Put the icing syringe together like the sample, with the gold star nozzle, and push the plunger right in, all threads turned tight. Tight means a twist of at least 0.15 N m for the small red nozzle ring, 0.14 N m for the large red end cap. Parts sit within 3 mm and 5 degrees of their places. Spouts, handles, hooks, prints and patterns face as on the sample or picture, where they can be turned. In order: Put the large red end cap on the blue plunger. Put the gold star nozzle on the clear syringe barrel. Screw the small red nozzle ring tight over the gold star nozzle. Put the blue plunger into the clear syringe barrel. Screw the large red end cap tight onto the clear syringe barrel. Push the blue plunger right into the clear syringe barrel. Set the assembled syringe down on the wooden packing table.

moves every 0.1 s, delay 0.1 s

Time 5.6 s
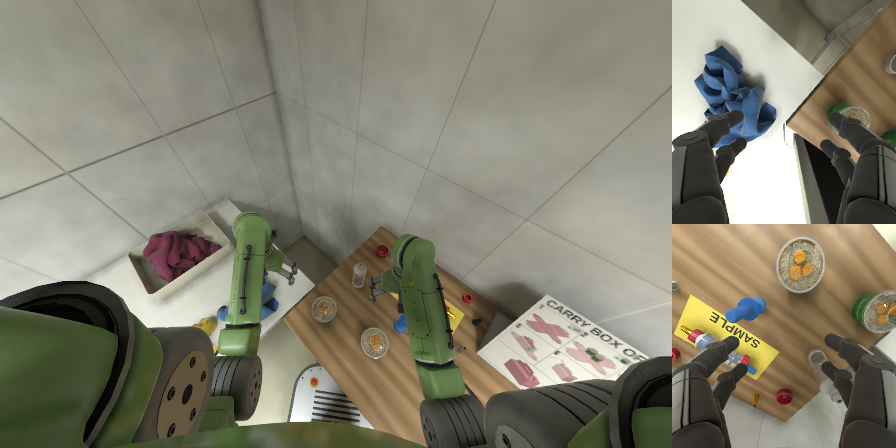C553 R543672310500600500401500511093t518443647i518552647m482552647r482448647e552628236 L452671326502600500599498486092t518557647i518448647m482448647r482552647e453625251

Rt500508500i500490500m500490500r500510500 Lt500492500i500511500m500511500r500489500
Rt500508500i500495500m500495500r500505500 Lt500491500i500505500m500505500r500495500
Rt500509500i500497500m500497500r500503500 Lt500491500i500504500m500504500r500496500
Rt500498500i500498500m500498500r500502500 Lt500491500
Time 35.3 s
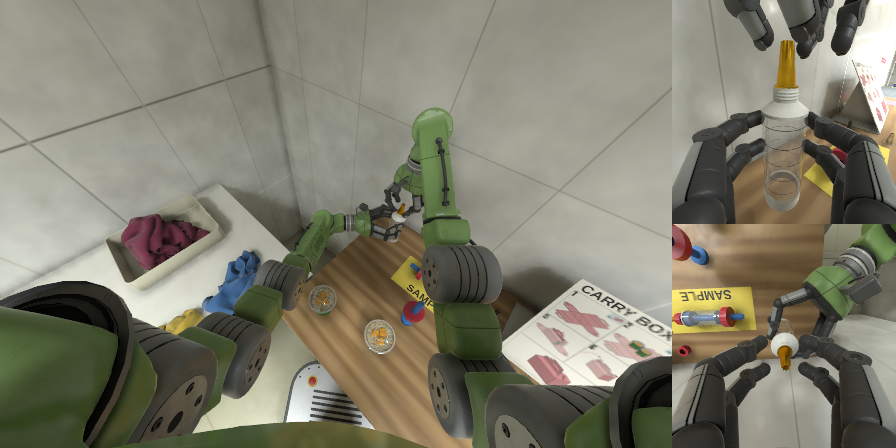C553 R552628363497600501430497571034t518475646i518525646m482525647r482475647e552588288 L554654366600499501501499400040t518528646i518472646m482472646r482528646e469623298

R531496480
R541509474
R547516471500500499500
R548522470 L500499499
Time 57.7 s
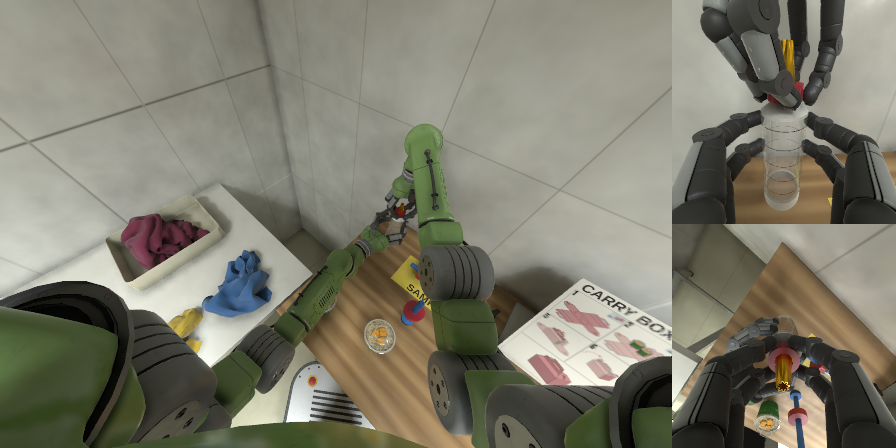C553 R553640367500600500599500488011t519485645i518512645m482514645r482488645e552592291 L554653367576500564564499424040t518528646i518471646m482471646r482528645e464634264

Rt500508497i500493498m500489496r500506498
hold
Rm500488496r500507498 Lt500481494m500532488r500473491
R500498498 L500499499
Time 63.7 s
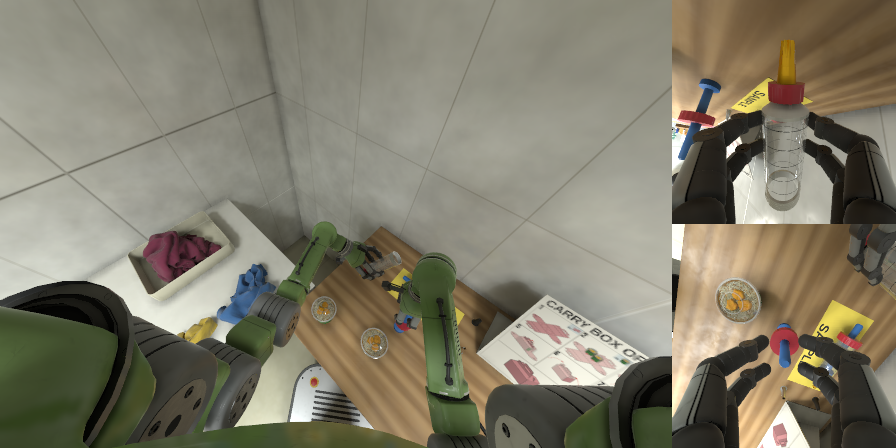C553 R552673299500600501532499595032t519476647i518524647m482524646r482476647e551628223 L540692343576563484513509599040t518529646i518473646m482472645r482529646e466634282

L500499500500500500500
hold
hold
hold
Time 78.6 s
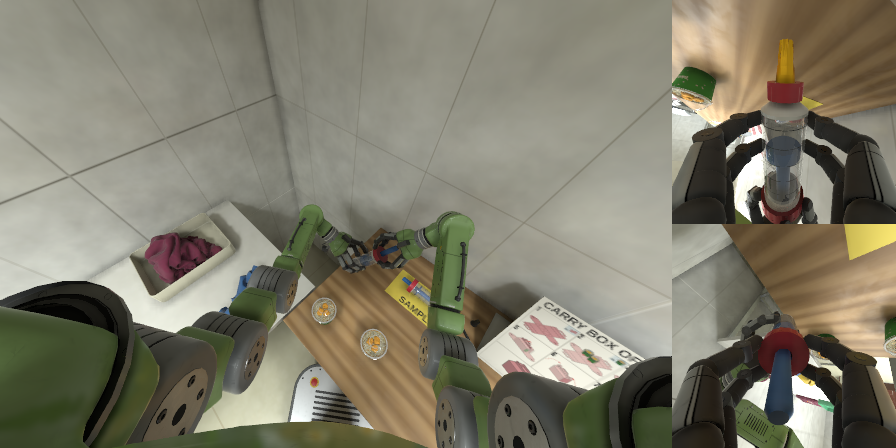C553 R540669344438578512530537412043t519470646i518529646m482526645r482473645e559638263 L524690347570562464535514593040t519528646i518472646m482472646r482528646e464627297

R496504499508490499500i501465486m501471489r501530488
Rt499523492i501465486m501471489r501530488
Ri501466487m501472490r501529489
Ri501466487m501472490r501529489
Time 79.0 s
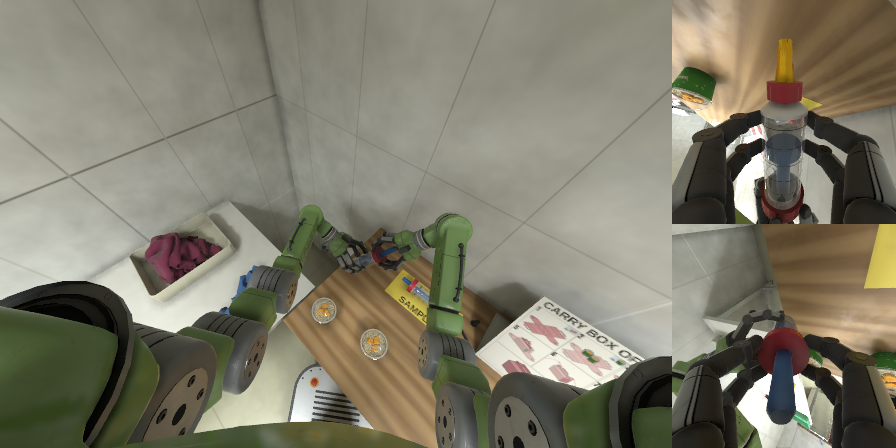C553 R539670344438578512547549427043t519470646i518529646m482526645r482473646e559639263 L524690347570562465534514593040t519528645i518472646m482472646r482528645e464628297

Rt499522493i501466487m501472490r501529489
R497502498498502501500i501466487m501472490r501529489
R497502499488514503500i501466487m501472490r501529489 L502497499502498499500
R497502500476529505500i501466487m501472490r501529489 L501497498505495499500
R497502500467540506500i501466487m501472490r501529489 L501496498507493499500
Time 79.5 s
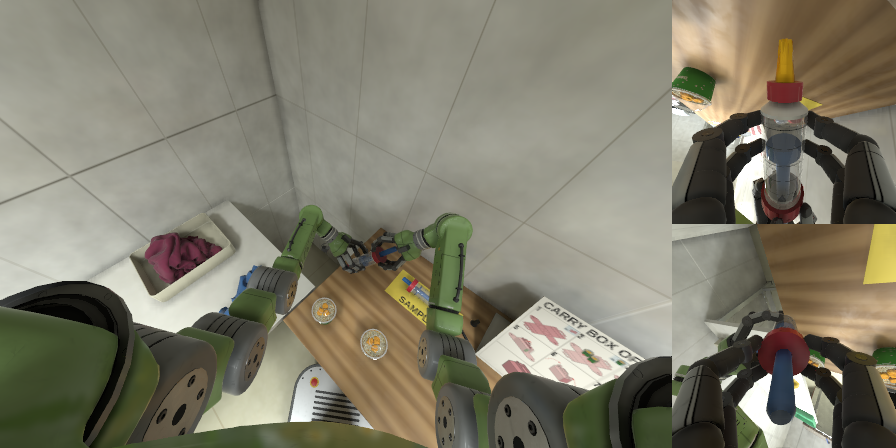C553 R539670344438578512541545420043t519470646i518529646m482526645r482473646e559639263 L524690347571562466533513593040t519528645i518472646m482472646r482528645e464628295

R497501500463546507500i501466487m502472490r502529489 L501496498507492498500
R497501500462549508500i502466486m502472489r502529489 L502496498508491498500
R497502500461549508500i502466486m502472489r502529489 L501497497508491498500
R498502500461549508500i502466487m502472490r502529489 L502496498508491498500
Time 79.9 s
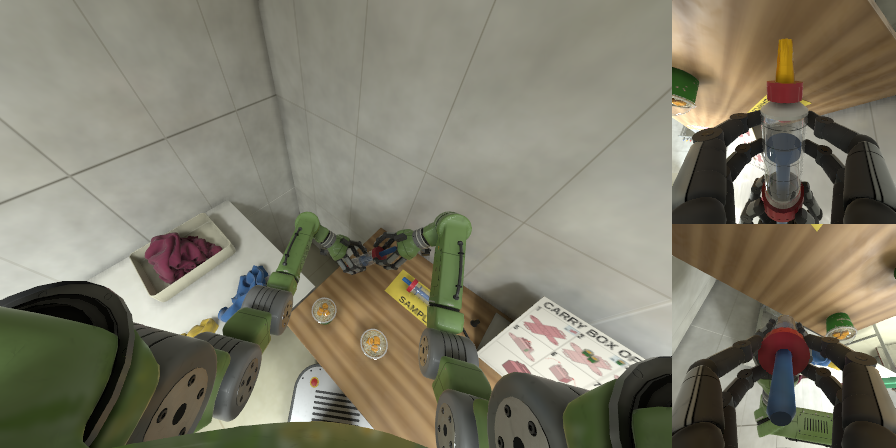C553 R539670345438578512480500402044t519470646i518529646m482526646r482473646e559637264 L524690347574564480522504597040t519528645i518472646m482472646r482528645e461634285

R498503500461549508500t499523492i502466487m502471489r502529489 L502497498508491498500
R498503500461549508500i502465486m502471489r502530488 L502497498508491498500
R498503500461549508500i502465486m502471488r502530488 L501497498508491498500
R498503500461549508500i502465486m502471488r502530488 L502497498508491498500
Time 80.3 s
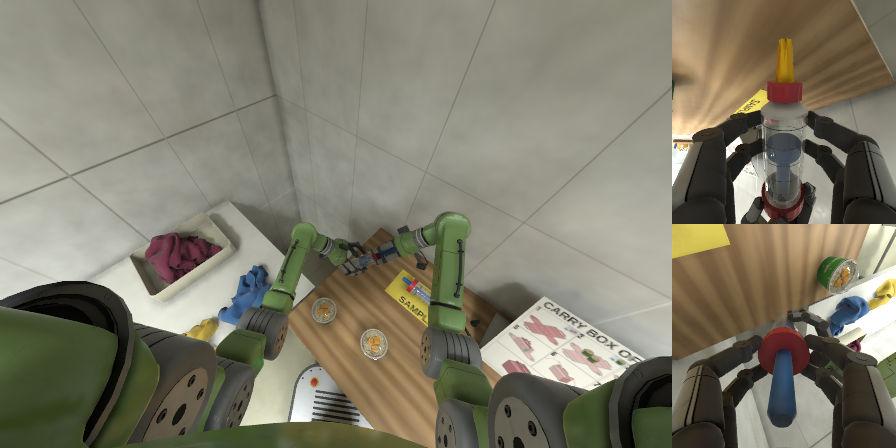C553 R539670345438578512428451450043t519470646i518529646m482526646r482473646e559633264 L524690347577564496510494599040t519528645i518472646m482472646r482528645e459638274

R498503499461550508500t499524492i502464486m502470488r502531488 L502497498508491498500
R499503499461550508500i502464486m502470488r502531488 L502496498508491498500t499478492i501531488m501529490r501469488
R498503498461550508500i502464486m502470488r502531488 L502496498508491498500
R498503498461549508500i502464486m502470488r502531488 L502497497508491498500i501531488m501529490r501469489
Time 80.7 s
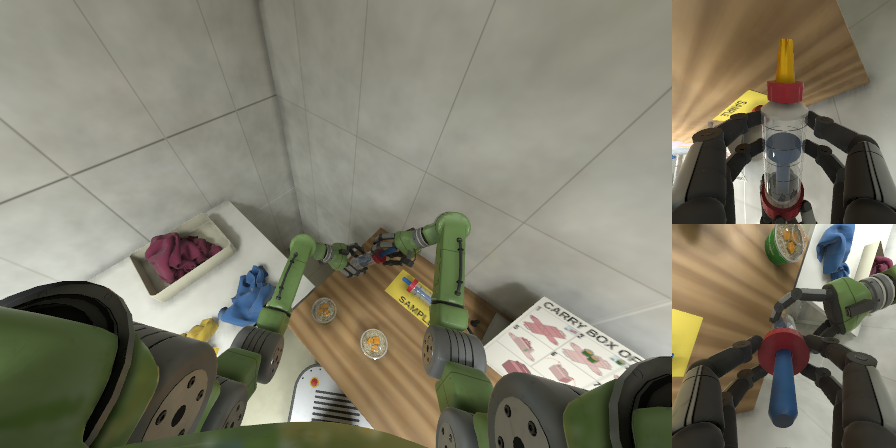C553 R540671345438578511430439536043t519470645i518529646m482526646r482473646e559630264 L524690347578562512497484599040t519528645i518472646m482472646r482528645e457641265

R498503498462549508500i502464486m502470488r502531488 L502497497508491499500i501531488m501529490r501469489
R498503498462550508500i502464486m502470488r502531488 L502497498508491499500i501531488m501529490r501469488
R498503498462550508500i502464486m502470488r502531488 L502497498508491498500i501531488m501529490r501469488
R497503498461550508500i502465486m502470488r502531488 L502497497508491498500i501531488m501529490r501469488
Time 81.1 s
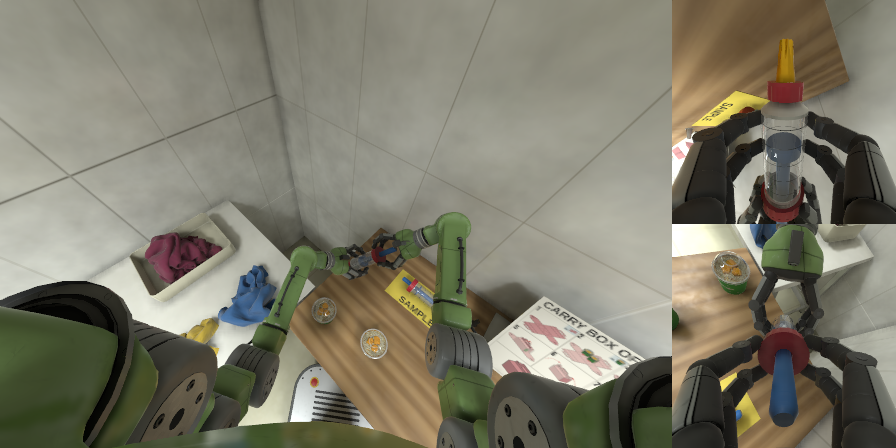C553 R540671345438578511483473595043t519470645i518529646m482526646r482473646e559625263 L524690347576559528484474595040t518528645i518472646m482472646r482528646e456643256

R497502498461550507500i502465486m502470488r502531488 L502496497508491498500i501531488m501529490r501469488
R497502498461550507500i502464486m502470488r502531488 L502496498509491498500i501531488m501529490r501469488
R497502498462550507500i502464485m502470488r502531488 L501496498509491499500i501531488m501529490r501469488
R497502497461550507500i502464486m502470488r502531488 L501497497508491499500i501531488m501528490r501469488
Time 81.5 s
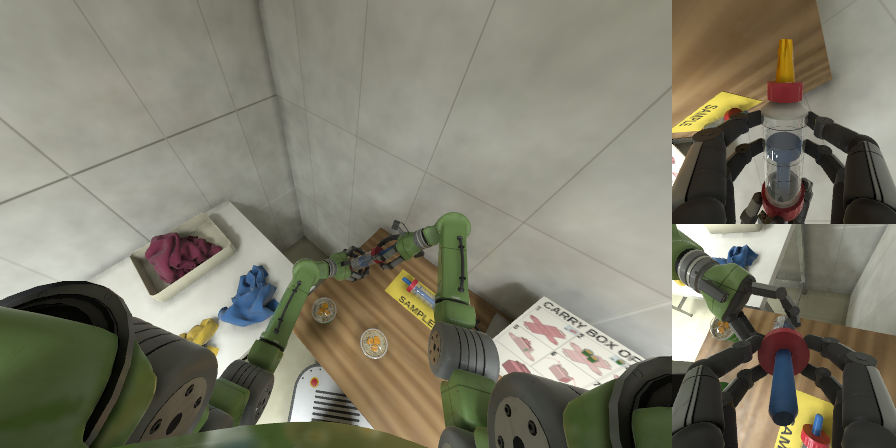C553 R540671345438578511549527583043t519470645i518529646m482526645r482473645e559620263 L524690347573553544472465589040t518528645i518472646m482472646r482528646e453644248

R496502498461549507500i502464486m502470488r502531488 L502496498508491499500i501531488m501529490r501469488
R496502498461549507500i502464486m502470488r502531488 L502497498508491499500t500479493i501531488m501528491r501469489
R496502499462549507500i502464486m502470488r502531488e499495499 L502497498509491499500i501531488m501529491r501469489
R496501499464546507500i502464486m502470488r502531488e499500499 L502497498508492499500i501531488m501529490r501469488
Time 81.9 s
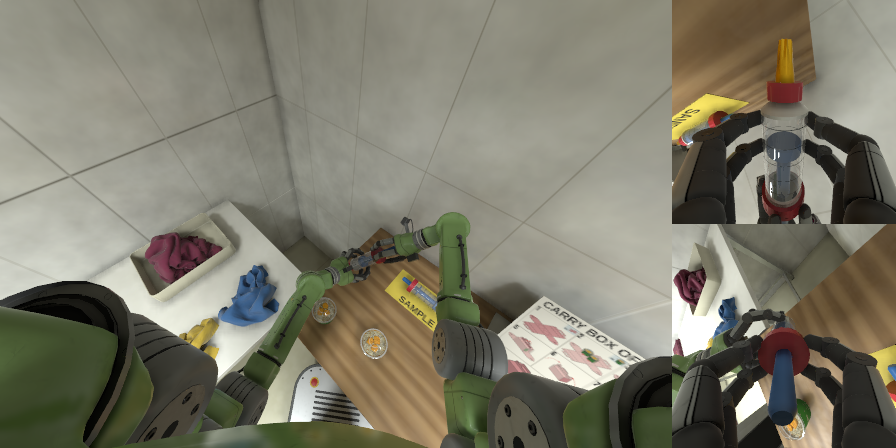C553 R539671344438577511578562509043t519470645i518529646m482526645r482473646e559614263 L524690347567547557460458581040t519528645i518472646m482472646r482528646e451644243

R497501499468540506500t499518495i502472491m502477492r502524492e499501500 L502496499507493499500i501531488m501528490r501469488e497500497
R497501499480525504500t500506499i501490498m501492498r501509498 L502496499505496499500i501530488m501528490r501469488
R497503498492511501500t500499500i500500501m500501500r500499500 Li501530489m502527491r501470489
R497502499498502500500t500499500i500501500r500499500 Li502530489m502527491r502470489
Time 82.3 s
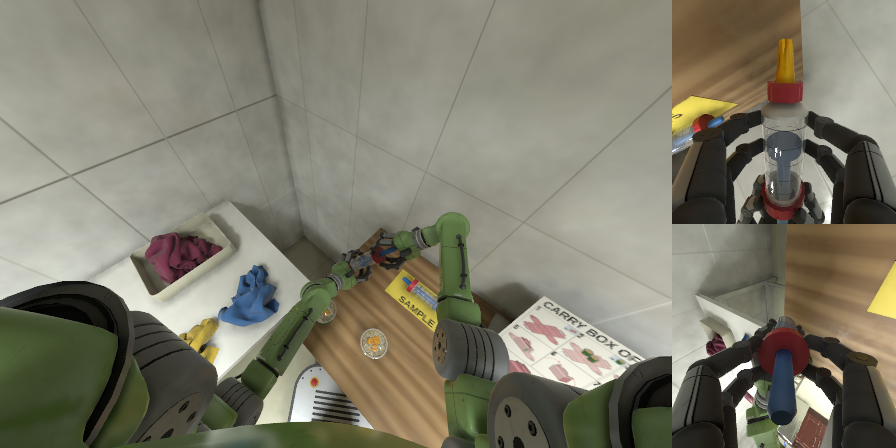C553 R539671345438577512561557445045t519470646i518530646m482527646r482473646e558614263 L524690347561542567452452573040t519528646i518472646m482473646r482529646e449644240

R497502498502497500500t500498500i500501500m500501500r500499500 Li502530489m502527491r502470489
R498502499512484498500t500498500i500501500m500501500r500498500 Li502530489m502527491r502470489
R499501499524470496500t500494500i500504500m500506500r500493500 Li502530489m502528491r502470489
R500499500533459494500t500493500i500506500m500509500r500491500 Li502530489m502528491r502470489
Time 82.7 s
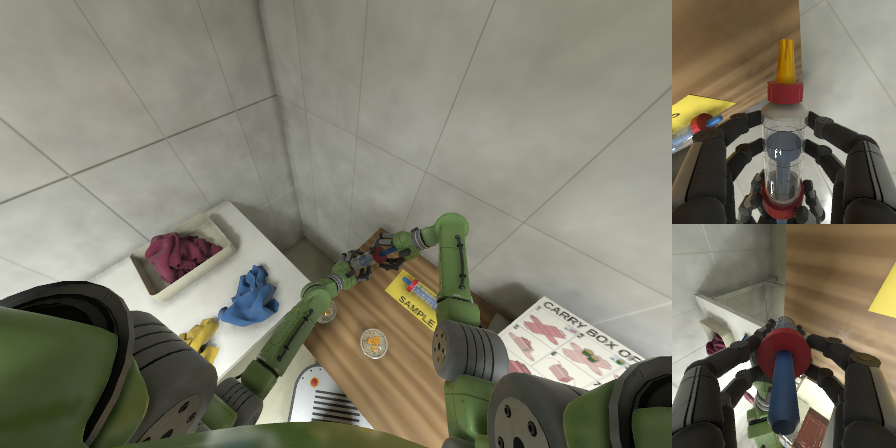C553 R538671344438578512565559452050t519467646i518533646m482529646r482471646e558614263 L525690347561541568452451573040t519528646i518472646m482472646r482528646e449644240

R501498500537455493500t500496501m500508501r500493501 Li502530489m502528491r502470489
R501499499538453493500i500502500 Li502529489m502528490r502471489
R500499499539452493500 Li502529489m502528490r502471489
R500499500539452493500 Lt499480493i502529489m502528490r502471489
